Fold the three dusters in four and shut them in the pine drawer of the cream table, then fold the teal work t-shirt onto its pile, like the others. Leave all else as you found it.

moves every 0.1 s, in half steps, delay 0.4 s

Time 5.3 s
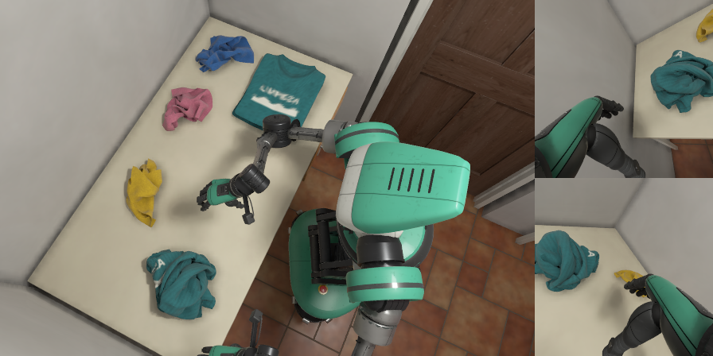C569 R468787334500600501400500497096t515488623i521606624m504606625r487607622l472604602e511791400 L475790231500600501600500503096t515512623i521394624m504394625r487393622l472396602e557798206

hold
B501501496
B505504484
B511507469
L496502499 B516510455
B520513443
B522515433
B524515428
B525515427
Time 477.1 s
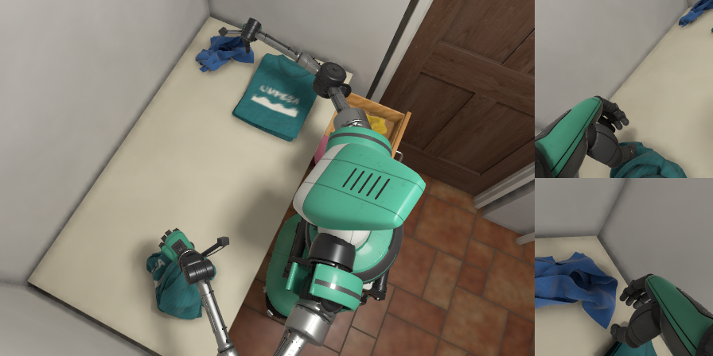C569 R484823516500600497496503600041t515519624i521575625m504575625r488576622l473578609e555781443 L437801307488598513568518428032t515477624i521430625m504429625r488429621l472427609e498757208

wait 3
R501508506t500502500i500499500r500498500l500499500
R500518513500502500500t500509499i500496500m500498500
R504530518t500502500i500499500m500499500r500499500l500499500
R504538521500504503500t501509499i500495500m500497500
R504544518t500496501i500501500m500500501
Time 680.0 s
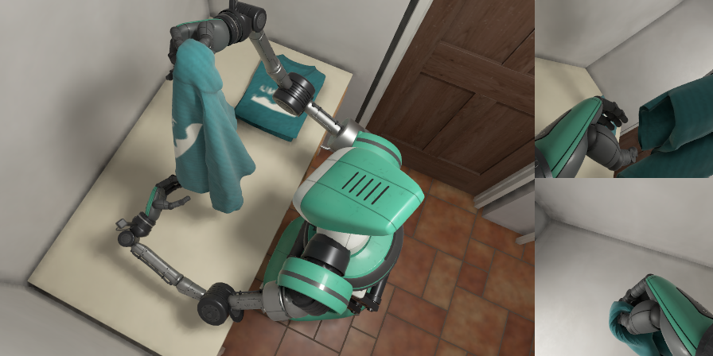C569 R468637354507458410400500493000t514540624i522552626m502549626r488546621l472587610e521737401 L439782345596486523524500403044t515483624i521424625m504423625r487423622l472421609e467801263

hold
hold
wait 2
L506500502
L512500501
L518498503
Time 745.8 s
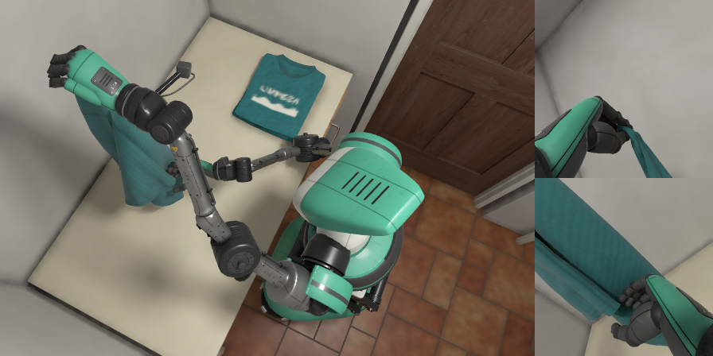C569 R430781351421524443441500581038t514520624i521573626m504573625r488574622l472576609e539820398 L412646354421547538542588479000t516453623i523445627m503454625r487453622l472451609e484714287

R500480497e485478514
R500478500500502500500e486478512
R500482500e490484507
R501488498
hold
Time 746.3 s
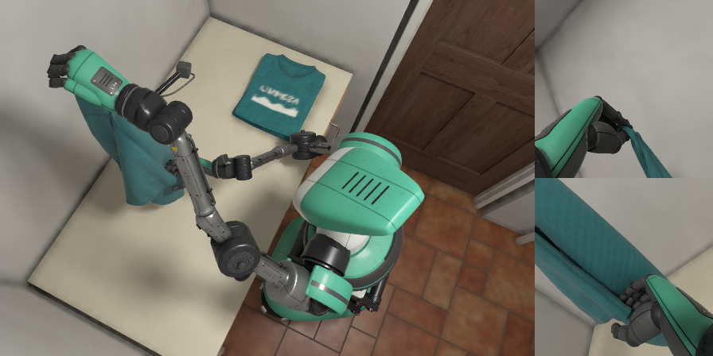C569 R430775350421524443441500581038t514520624i521573626m504573625r488574622l472576609e536816400 L412646354421547538542588479000t516453623i523445627m503454625r487453622l472451609e484714287

R501496498
hold
hold
hold
hold
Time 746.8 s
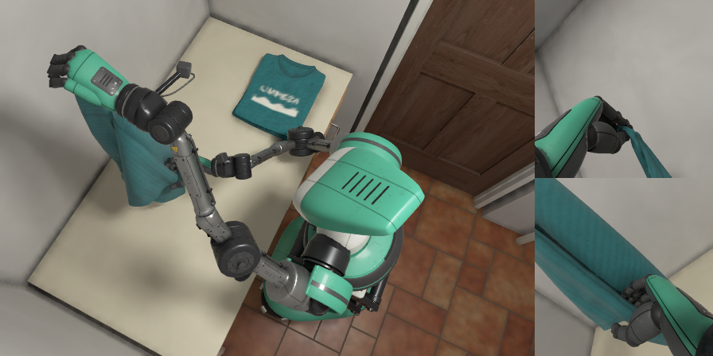C569 R430771350421524444442500581038t514520624i521573626m504573625r488574622l472576609e533813401 L412646354421547538542588479000t516453623i523445627m503454625r487453622l472451609e484714287

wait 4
Rt501506500i500494500m500496500r500495500l500495500
hold
Rt500506500i500494500m500496500r500494500l500495500
Rt500505500i500493500m500496500r500494500l500495500
Rt500504500i500494500m500496500r500494500l500495500
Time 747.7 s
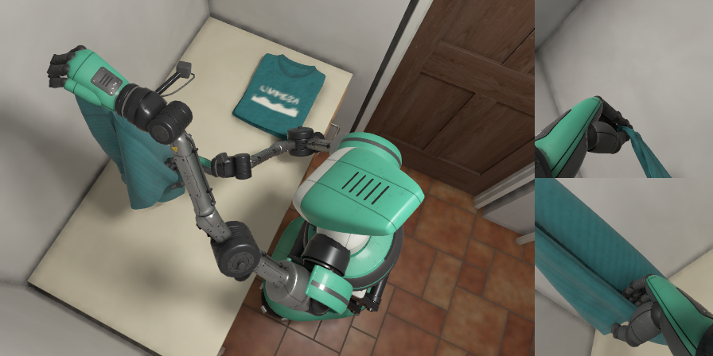C569 R430771350421524444442500581038t514520624i521573626m504573625r488574622l472576609e533813401 L412646354421547538542588479000t516453623i523445627m503454625r487453622l472451609e484714287

Rt500504500i500493499m500496500r500494500l501494500
Rt500504500i500493499m500496500r500494500l501494500
Rt500504500m500496500r500494500l500494500
Rt500505500i500496500m500496500r500494500l500495500
Rt500505500i500496500m500496500r500494500l500495500
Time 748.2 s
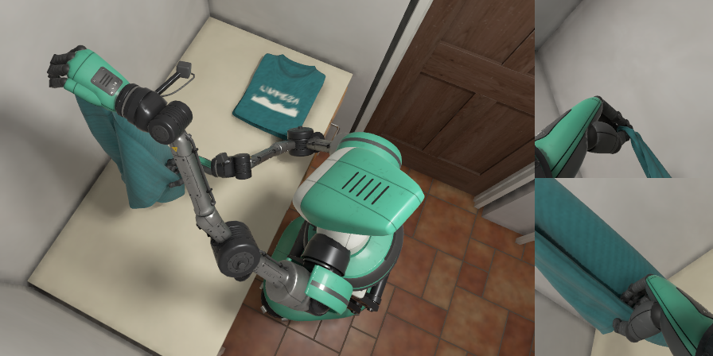C569 R430771350421524444442500581021t515529624i521563626m504566625r488564622l472567609e533813401 L412646354421547538542588479000t516453623i523445627m503454625r487453622l472451609e484714287

Rt500505500i500496500m500496500r500494500l500494500
Rt500505500i500496500m500495500r500494499l500494500
Rt500505500i500496500m500495500r500494499l500494500
Rt500506500i500495499m500495500l500495500
Rt500508499i500494498m500495500r500498500
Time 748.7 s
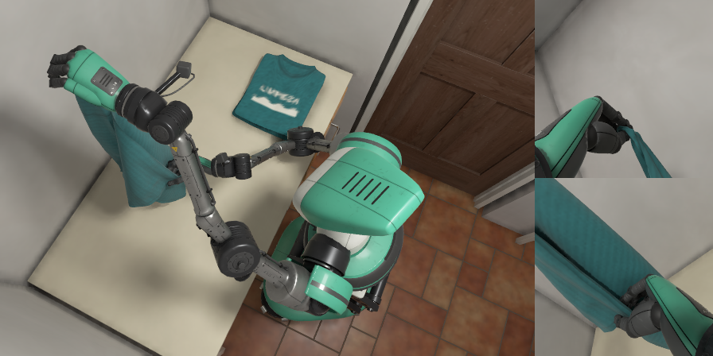C569 R430771350421524444442500581007t515536625i521555625m504560625r488555622l472558609e533813401 L412646354421547538542588479000t516453623i523445627m503454625r487453622l472451609e484714287

Rt500507499m500495500
Rt500504498i499497499m500494499
Rt500510497i499495499m500498499
Rt502525490i498488495m500495496
Rt504538482i498481491m500492494
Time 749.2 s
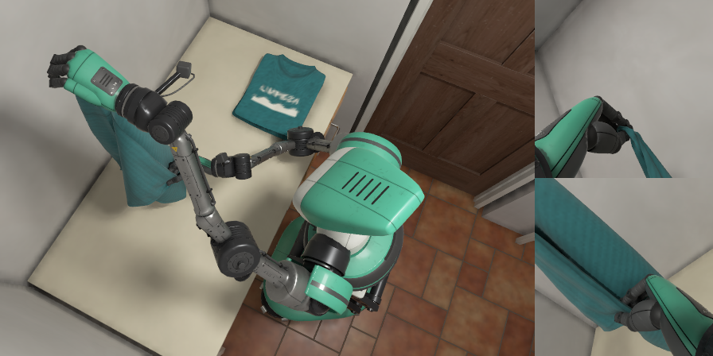C569 R430771350421524444442500581000t515538626i522553626m504553626r488547621l472550610e533813401 L412646354421547538542588479000t516453623i523445627m503454625r487453622l472451609e484714287

Rt506542477i498478489m501489494
Rt506541478
hold
hold
hold
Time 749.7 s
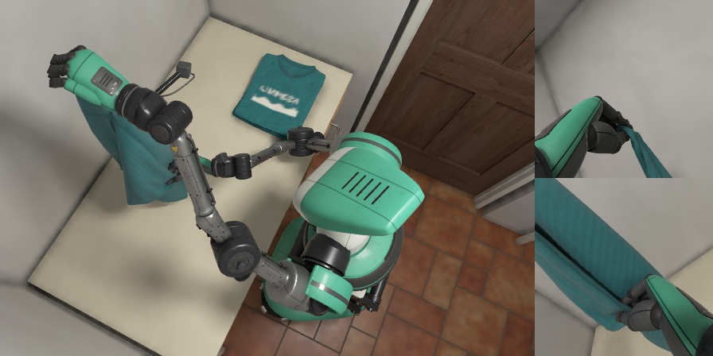C569 R430771350421524444442500581000t514541625i521553626m503552625r488547621l472549610e533813401 L412646354421547538542588479000t516453623i523445627m503454625r487453622l472451609e484714287

hold
hold
hold
hold
hold
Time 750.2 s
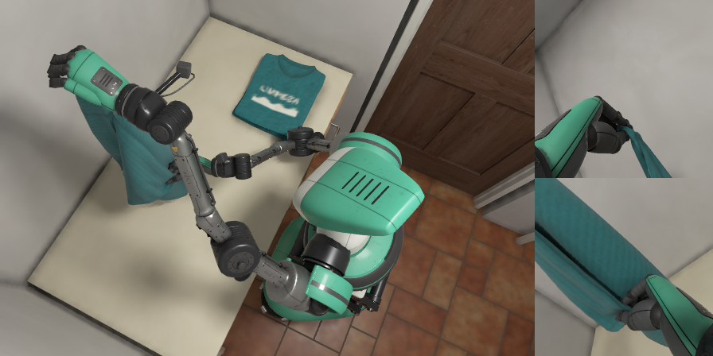C569 R430771350421524444442500581000t514541625i521553626m506552626r488547621l472549610e533813401 L412646354421547538542588479000t516453623i523445627m503454625r487453622l472451609e484714287

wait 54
R510492510504498498500 L500500490
R523484522509496494500 L500504480500500497500
R535474536516496492500 L501510468498500496500
R545468544523494490500 L503514460498500493500
R549464549526494489500e517460558 L501516456496500492500
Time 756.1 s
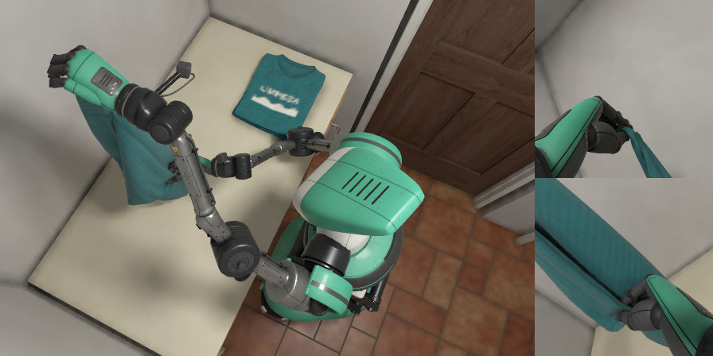C569 R430771350421524444442500581000t514541625i521553626m506552626r488547621l472549610e533813401 L412646354421547538542588479000t516453623i523445627m503453625r487453622l472451609e484714287

R547464550526494489500e518456556 L502516457496500492500
R547462550524494491500e517458550 L504518458498500493500e484510455
R546462549524492491500 L504520458498500493500
R543460550524492488500 L504522458496502492500
R542458551524494488500 L507522460496502492500
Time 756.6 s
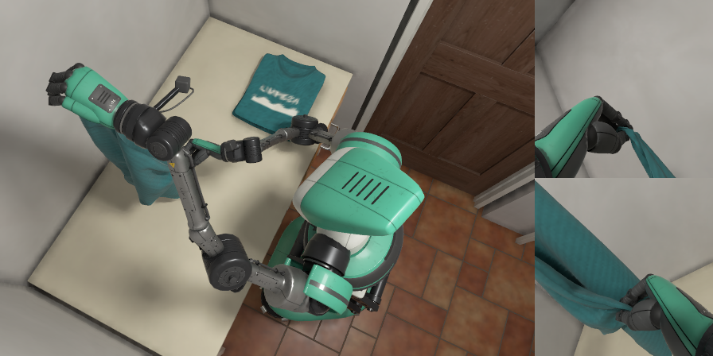C569 R440765360426538445438492578000t514541625i521553626m506552626r488547621l472549610e536807412 L412649346422551537546586478000t516453623i523445627m503453625r487453622l472451609e479717280

R542458551526494489500 L509522462496500492500
R542458551524494491500 L509524462496500492500
R541456553523494490500 L509526462496500492500
R541456556524494488500 L509528462497500490500
R541454553526494489500 L510528463497500490500
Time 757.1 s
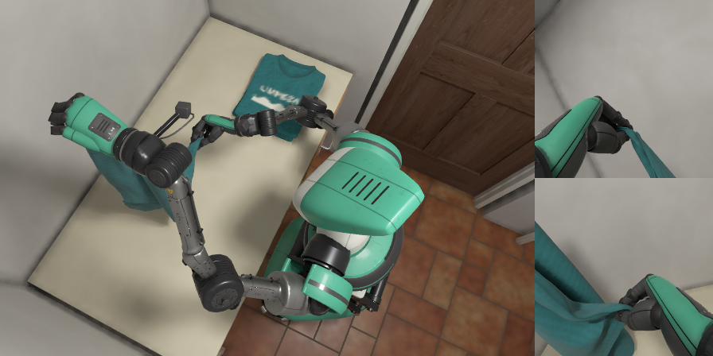C569 R452756373433557452432481571000t514541625i521553626m506552626r488547621l472549610e541795423 L413655335426556536551583475000t516453623i523445627m503453625r487453622l472451609e475720269

R541454553524494491500 L512532464494500491500
R539452552524494491500 L513532462494500491500
R536452552523494490500 L515534464496500492500
R533450547524494488500 L514536468496500492500
R528450543526494489500 L513536470496500489500
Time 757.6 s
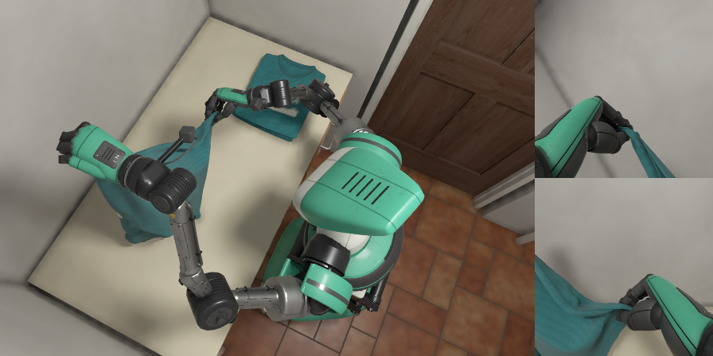C569 R464745388442573463426473562000t514541625i521553626m506552626r488547621l472549610e546784431 L415663325430562535556578473000t516453623i523445627m503453625r487453622l472451609e472725260

R523450540527494490500 L514538471496500489500
R518452539527494490500e514438508 L513540472494500488500e501514468
R514450535528494489500e516430505 L514542475492500487500
R510448533530494487500e508436499 L515542476494500485500
R506448529532492487500e509432494 L516546479494500485500
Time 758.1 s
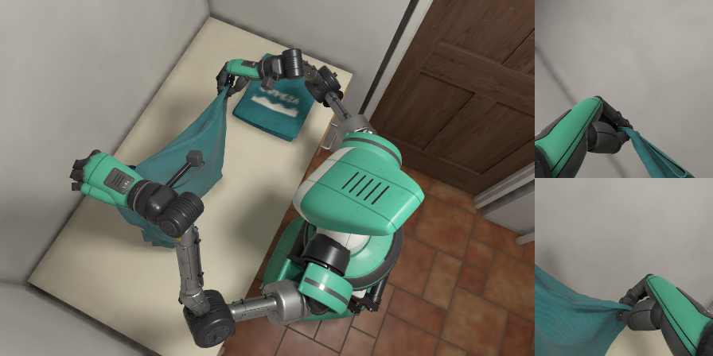C569 R472734400451584476421469552000t514541625i521553626m506552626r488547621l472549610e548772434 L419672317434568532561573470000t516453622i523445627m503453625r487453622l472451609e470731251

R502450527531492488500e504438491 L512548481494500485500
R502456521524496491500e496452489 L511540486494500488500
R499470514518496493500e496470489 L510530490494500491500
R500482507510498497500e499482494 L506514495496500495500
Re498500499 L503506500498500496500
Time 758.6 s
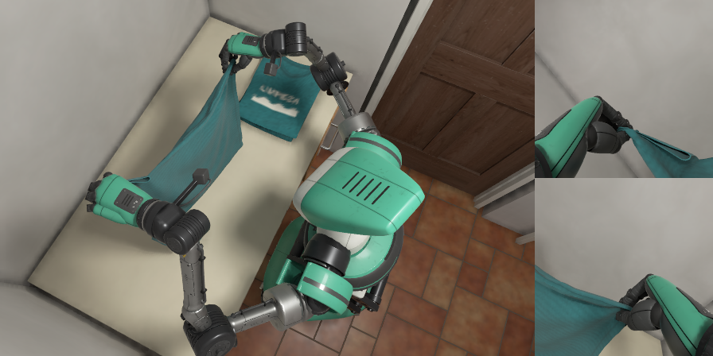C569 R477720411463593499413466537000t514541625i521553626m506552626r488547621l472549610e551755434 L423685310443577528569564466000t516453622i523445627m503453625r487453622l472451609e470735243

hold
hold
hold
L501498498
hold
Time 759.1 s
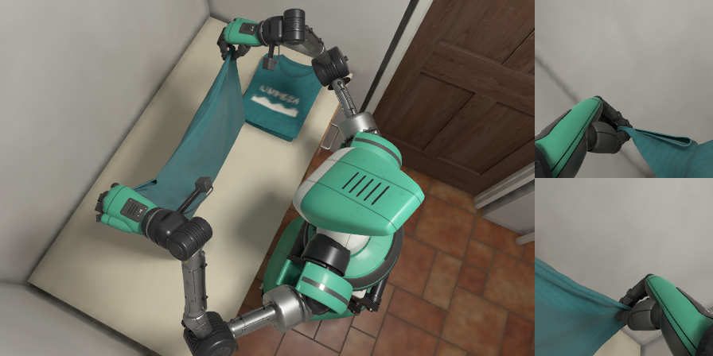C569 R477713415468594510410467529000t514542625i521553626m506552626r488547621l472549610e550747432 L425692307448582525574557464000t516453622i523445627m503453625r487453622l472451609e470738241

hold
hold
hold
hold
hold
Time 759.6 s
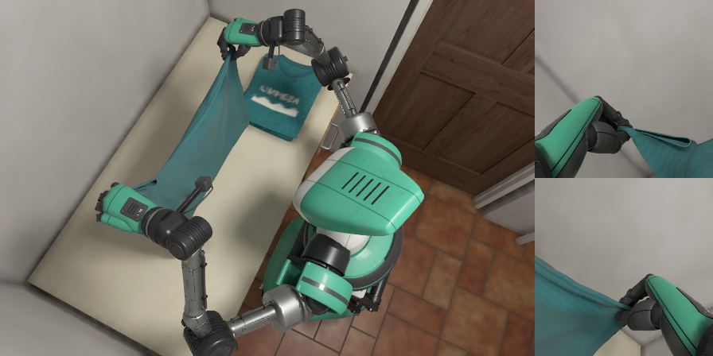C569 R477713415468594510411466530000t514542625i521553626m506552626r488547621l472549610e550747432 L425692307449582525574557464000t516453622i523445627m503453625r487453622l472451609e470738241

hold
hold
hold
hold
hold
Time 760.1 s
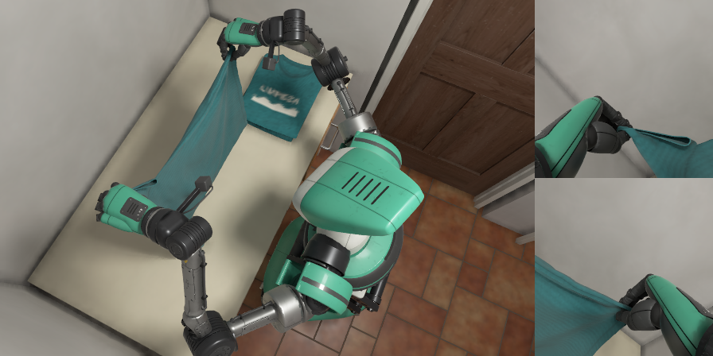C569 R477713415468594510411466530000t514542625i521553626m506552626r488547621l472549610e550747432 L425692308449582525574557464000t516453622i523445627m503453625r487453622l472451609e470738241

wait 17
R500490500500500503500 L498496499500492500500
R497480500504500505500 L497492500500484503500
R497468500504500508500 L496488502499476504500
R496460499504500511500 L494486501499470504500
R493456500503500512500 L493484500500468503500
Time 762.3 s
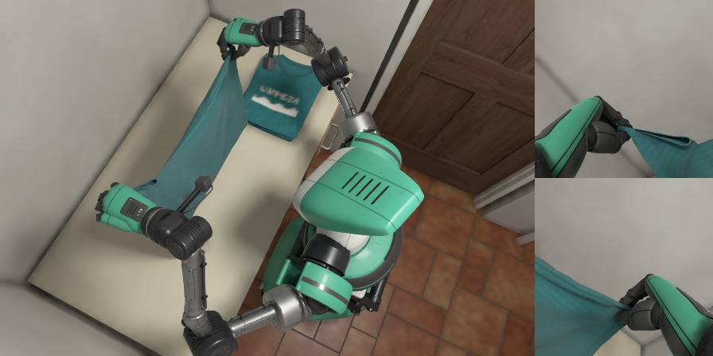C569 R477713415468594510411466530000t514542625i521553626m506552626r488547621l472549610e550747432 L425692307449582525574557464000t516453622i523445627m503453625r487453622l472451609e470738241

R493456500503500512500 L493486500502466504500
R494456501505500514500 L492486501501466506500
R494456501505500514500 L492486501499466504500
R494456501503500512500 L492484501499466504500
R494456501503500512500 L493484502499466504500
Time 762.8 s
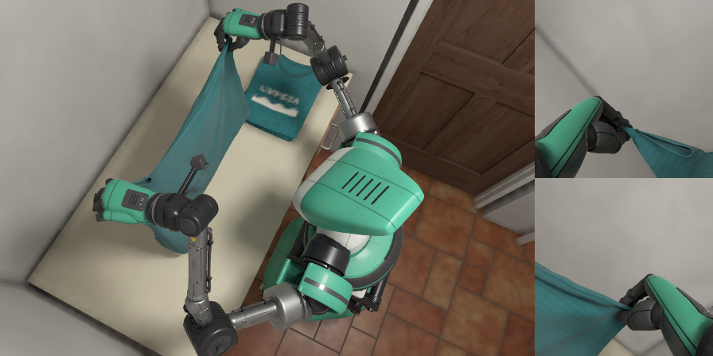C569 R476705415461591513413459529000t514541625i521553626m506552626r488547621l472549610e549744430 L423689307443581513579559481000t516453622i523445627m503453625r487453622l472451609e470733246

R494456501505500514500 L492486504499466504500
R494456501505500514500 L492486501499466504500
R494456501505500514500 L490486500501466506500e514472535
R494458501504500511500 L492486501499466504500
R496464499503500510500 L493486502499472504500
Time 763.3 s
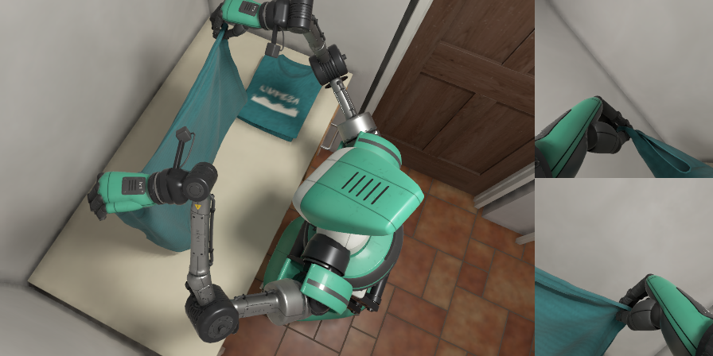C569 R473692416450585516419448527000t514541625i521553626m506552626r488547621l472549610e547739428 L420685307439579492578562508000t517453622i523445627m503454625r487453622l472451609e472726255

R499474502502500507500 L495490504500480503500
R499486502502500504500 L497496500500490503500
hold
L500500500
hold
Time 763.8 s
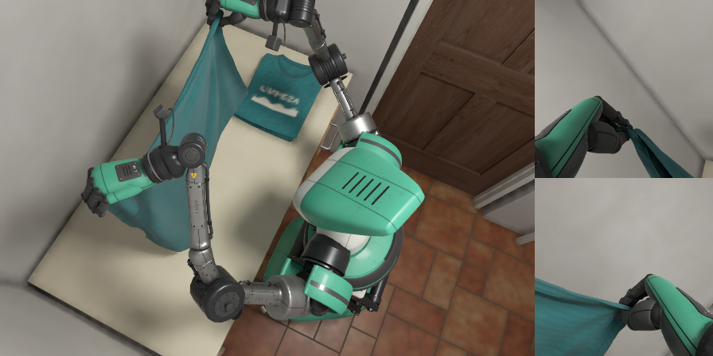C569 R471682416442579519424439525000t514541625i521553626m506552626r488547621l472549610e546735425 L418682306441577476571564529000t517453622i523445627m503454625r487453622l472451609e475720265

hold
hold
hold
hold
hold
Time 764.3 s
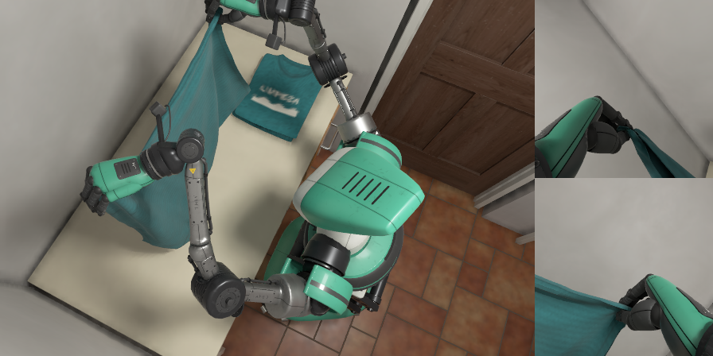C569 R471681416441579520425438524000t514541625i521553626m506552626r488547621l472549610e546734424 L417682306441576474570565531000t517453622i523445627m503454625r487453622l472451609e476719266

hold
hold
hold
hold
hold
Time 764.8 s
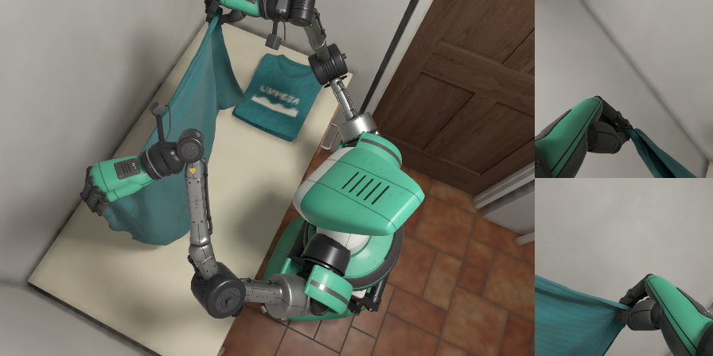C569 R471681416441579520425438524000t514541625i521553626m506552626r488547621l472549610e546734424 L417682306441576474570565531000t517453622i523445627m503454625r487453622l472451609e476719266

hold
hold
hold
hold
hold
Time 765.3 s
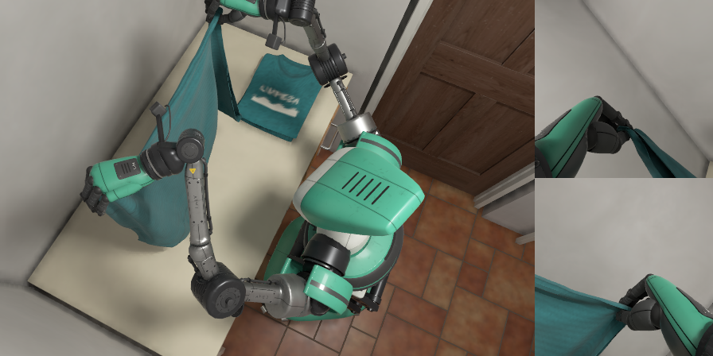C569 R471681416441579520425438524000t514541625i521553626m506552626r488547621l472549610e546734424 L417682306441576474570565531000t517453622i523445627m503454625r487453622l472451609e476719266

hold
hold
hold
hold
hold
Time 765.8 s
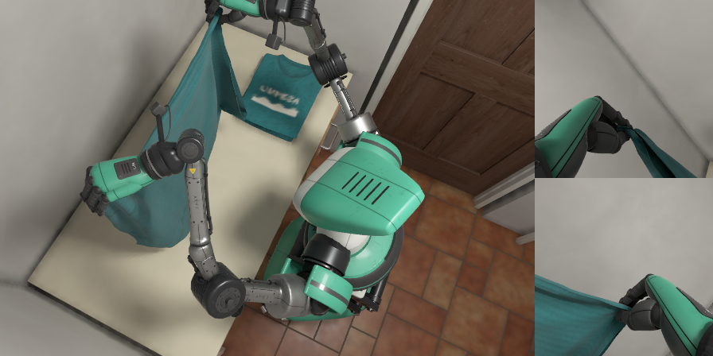C569 R471681416441579520425438524000t514541625i521553626m506552626r488547621l472549610e546734424 L417682306441576474570565531000t517453622i523445627m503454625r487453622l472451609e476719266

hold
hold
hold
hold
hold
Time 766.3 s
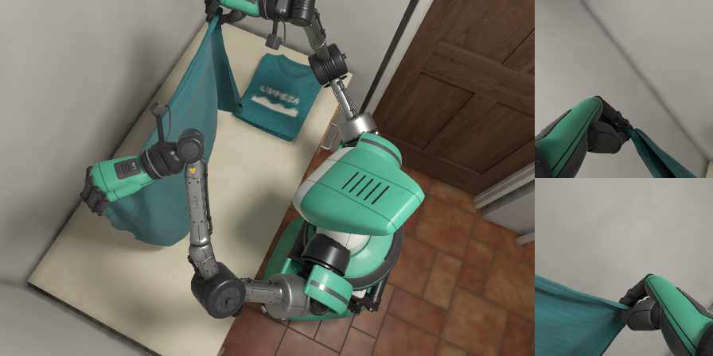C569 R471681416441579520425438524000t514541625i521553626m506552626r488547621l472549610e546734424 L417682306441576474570565531000t517453622i523445627m503454625r487453622l472451609e476719266

hold
hold
hold
hold
hold
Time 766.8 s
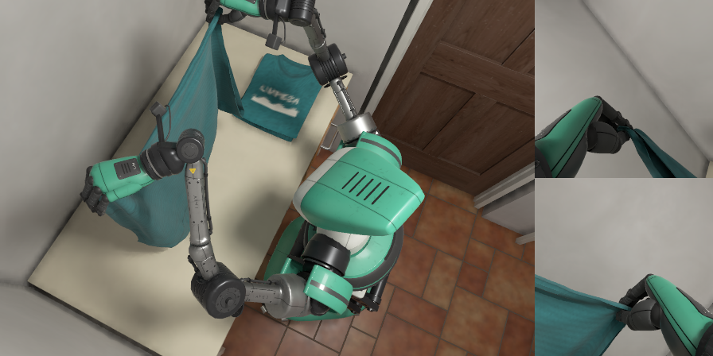C569 R471681416441579520425438524000t514541625i521553626m506552626r488547621l472549610e546734424 L417682306441576474570565531000t517453622i523445627m503454625r487453622l472451609e476719266

hold
hold
hold
hold
hold
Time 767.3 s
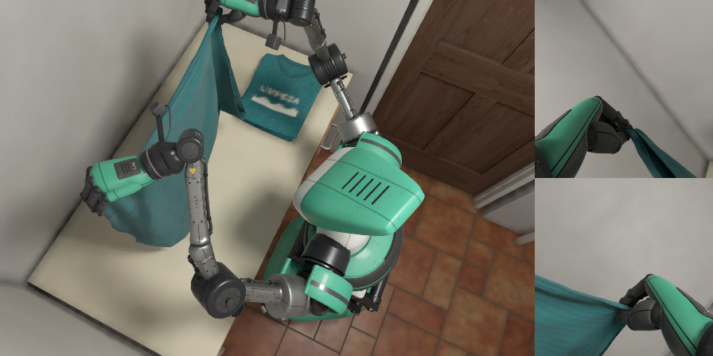C569 R471681416441579520425438524000t514541625i521553626m506552626r488547621l472549610e546734424 L417682306441576474570565531000t517453622i523445627m503454625r487453622l472451609e476719266

hold
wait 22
B497500501
B489500500
B477500500
B465500499
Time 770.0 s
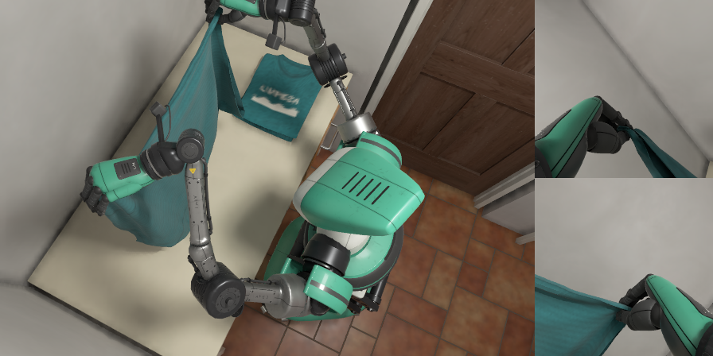C569 R471681416441579520425438524000t514541625i521553626m506552626r488547621l472549610e546734424 L417682306441576474570565531000t517453622i523445627m503454625r487453622l472451609e476719266

B455500499
B447501499
B441501499
B436500499
B433500499
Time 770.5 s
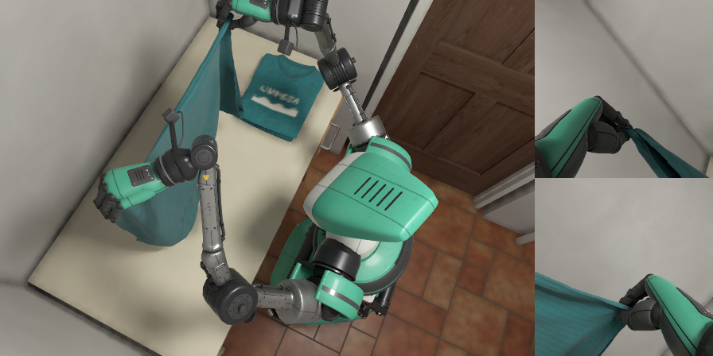C569 R480681412442579519425439524000t514541625i521553626m506552626r488547621l472549610e554734421 L426682302441577474570564531000t517453622i523445627m503454625r487453622l472451609e484719263

B432501499
B434501498
B438500499
B444500499
B451500499
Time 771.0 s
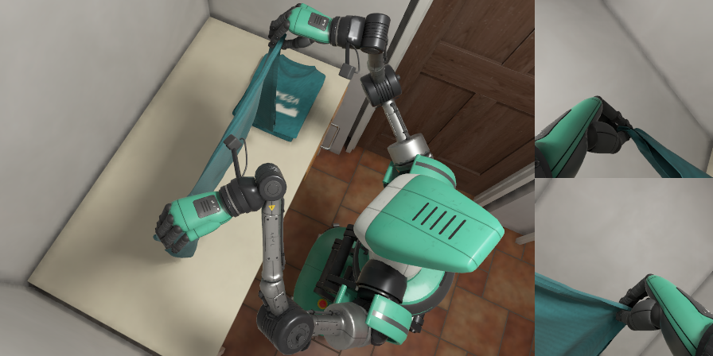C569 R511681397442579520425438525000t514541625i521553626m506552626r488547621l472549610e583734407 L457682288441576474570564531000t517453622i523445627m503454625r487453622l472451609e512719249

B461500499
B472500500
B484501500
hold
hold
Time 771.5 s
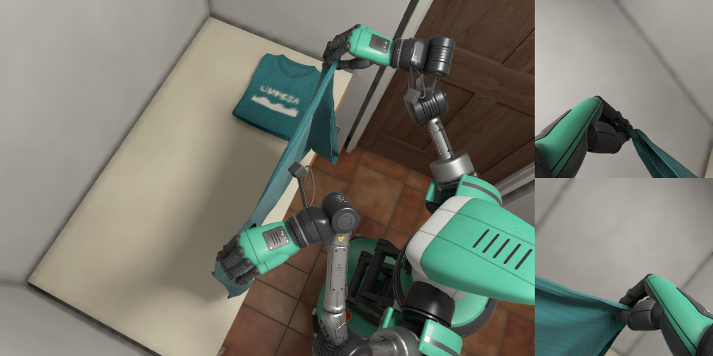C569 R537680385441578520426438525000t514541625i521553626m506552626r488547621l472549610e612734393 L483682276441576475570565530000t517453622i523445627m503454625r487453622l472451609e540719236

hold
hold
hold
hold
hold
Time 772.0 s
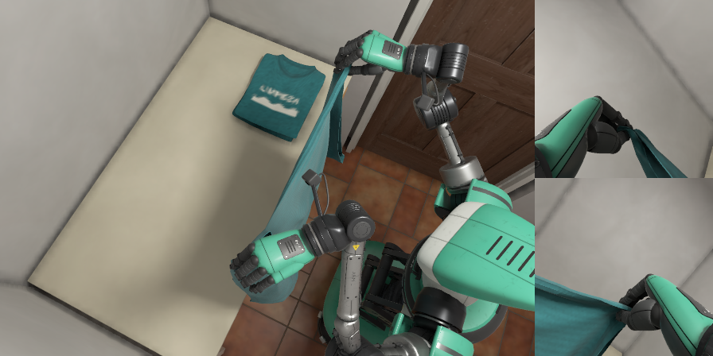C569 R543681382442579520425438525000t514541625i521553626m506552626r488547621l472549610e619734389 L488682272441576474570564530000t517453622i523445627m503454625r487453622l472451609e547719232

hold
hold
hold
hold
hold
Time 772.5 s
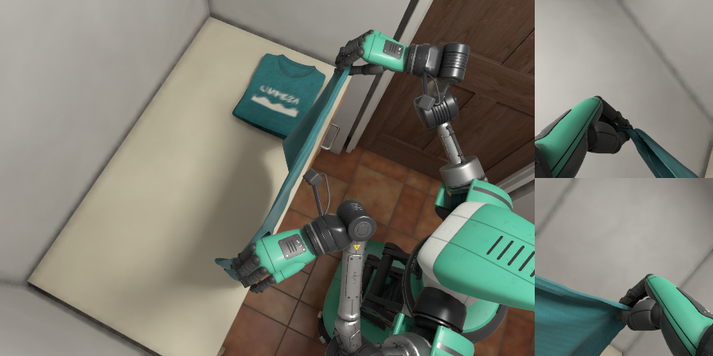C569 R544681381442579520425438525000t514541625i521553626m506552626r488547621l472549610e619734389 L489682272441576474570565530000t517453622i523445627m503454625r487453622l472451609e547719232

hold
hold
hold
hold
hold
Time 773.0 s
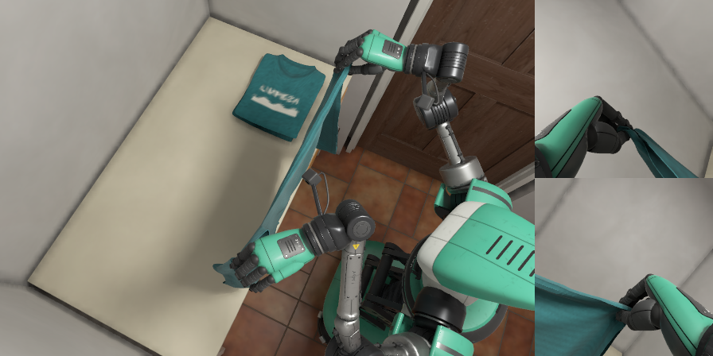C569 R544681382442579520425438525000t514541625i521553626m506552626r488547621l472549610e619734389 L489682272441576474570565530000t517453622i523445627m503454625r487453622l472451609e547719232

hold
hold
hold
hold
hold
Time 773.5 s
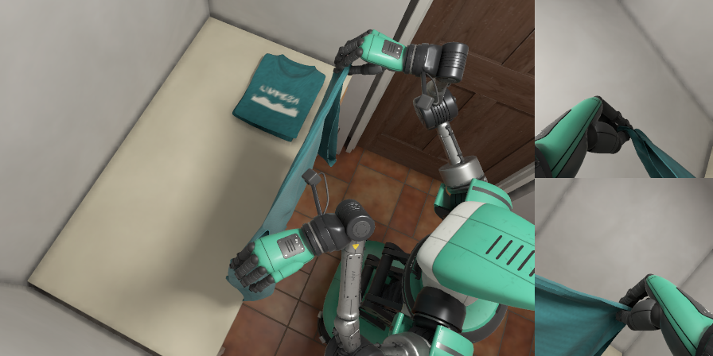C569 R543681382442579520425438525000t514541625i521553626m506552626r488547621l472549610e619734389 L489682273441576474570565530000t517453622i523445627m503454625r487453622l472451609e547719232

hold
hold
hold
hold
hold
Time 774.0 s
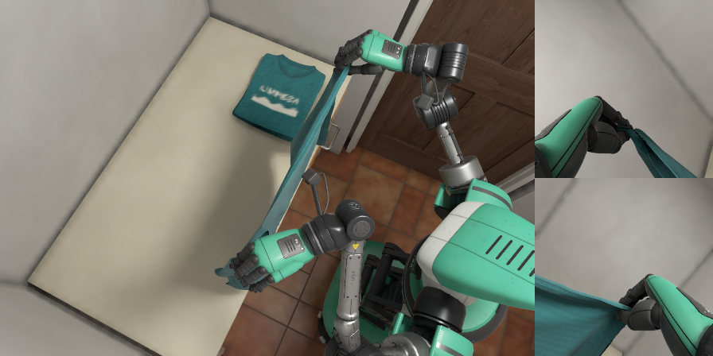C569 R543681382442579520425438525000t514541625i521553626m506552626r488547621l472549610e619734389 L489682273441576474570565530000t517453622i523445627m503454625r487453622l472451609e547719232

hold
hold
hold
hold
hold
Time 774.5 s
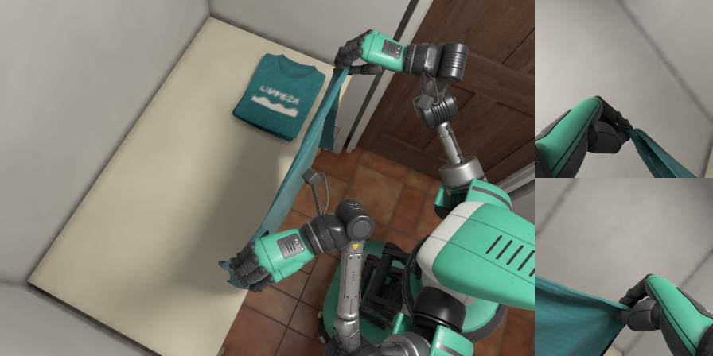C569 R543681382442579520425438525000t514541625i521553626m506552626r488547621l472549610e619734389 L489682273441576474570565530000t517453622i523445627m503454625r487453622l472451609e547719232

hold
hold
hold
hold
hold
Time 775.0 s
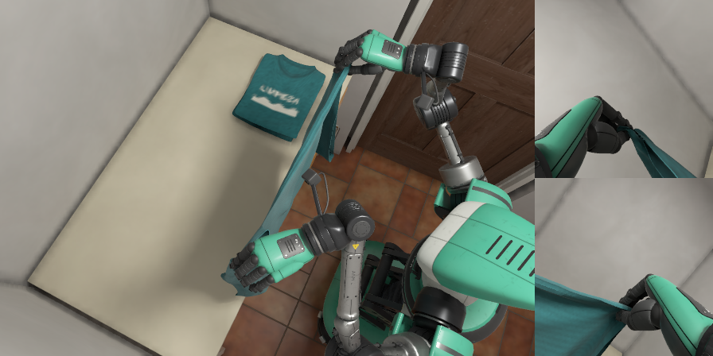C569 R543681382442579520425438525000t514541625i521553626m506552626r488547621l472549610e619734389 L489682273441576474570565530000t517453622i523445627m503454625r487453622l472451609e547719232

hold
hold
hold
hold
hold
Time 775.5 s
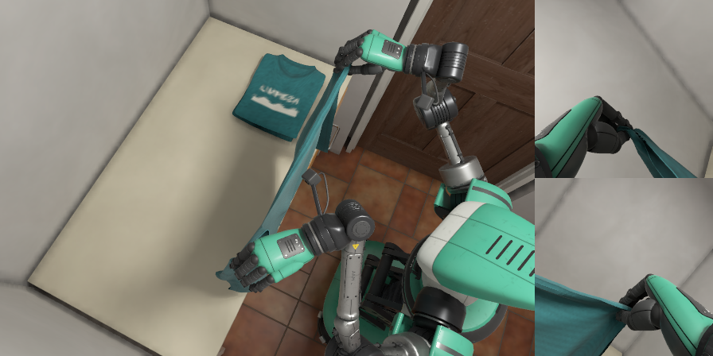C569 R543681382442579520425438525000t514541625i521553626m506552626r488547621l472549610e619734389 L489682273441576474570565530000t517453622i523445627m503454625r487453622l472451609e547719232

hold
hold
hold
hold
hold
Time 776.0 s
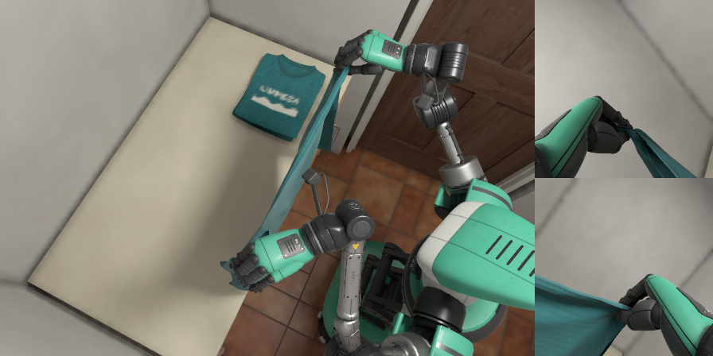C569 R543681382442579520425438525000t514541625i521553626m506552626r488547621l472549610e619734389 L489682273441576474570565530000t517453622i523445627m503454625r487453622l472451609e547719232

hold
hold
hold
hold
hold
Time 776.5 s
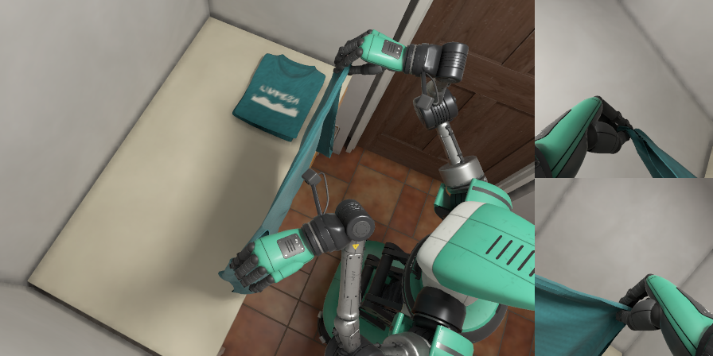C569 R543681382442579520425438525000t514541625i521553626m506552626r488547621l472549610e619734389 L489682273441576474570565530000t517453622i523445627m503454625r487453622l472451609e547719232

hold
hold
hold
hold
hold
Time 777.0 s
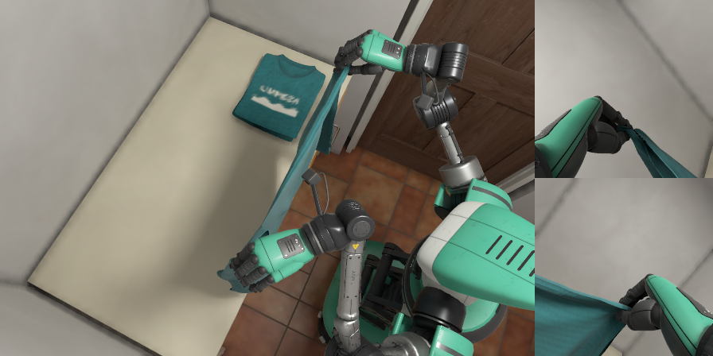C569 R543681382442579520425438525000t514541625i521553626m506552626r488547621l472549610e619734389 L489682273441576474570565530000t517453622i523445627m503454625r487453622l472451609e547719232

hold
R502500497 L501500498
R511502486500496497500 L502504491
R523508472499494494500 L504510481501502498500
R535514454499490492500 L506520469502504494500
R544520441497486490500 L506526462502506494500e495512449
R545526439497484488500 L506532462502506494500e501510441
